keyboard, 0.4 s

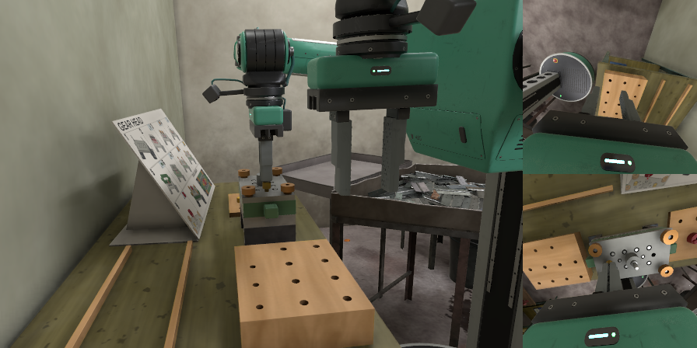R 3 154 619, -1 100 0, -11 0 99, 2. L 104 97 348, 0 100 0, -99 1 -10, 39. Camera 1141, -1 24 97, 100 4 0

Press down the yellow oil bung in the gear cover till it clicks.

R> f5 x1
